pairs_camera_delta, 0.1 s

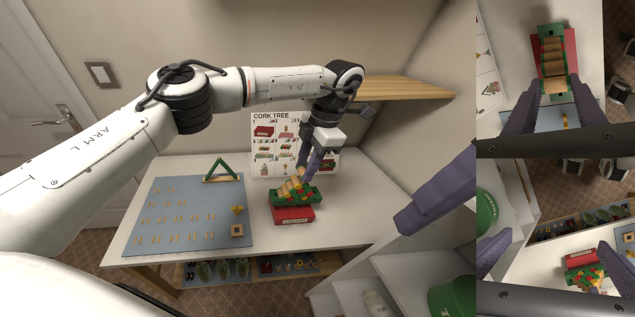R 271 93 175, 0 76 65, -94 -23 26, 128. L 199 39 483, 0 76 65, 7 65 -75, 43. Base. Head 20 41. Camera 569, 0 -76 -66

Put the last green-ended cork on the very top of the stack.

R: position x=+0 y=+0 z=+0 | L: position x=+0 y=+3 z=+2 grip=-12 | base forward=+0 left=+0 turn_left=+0.0
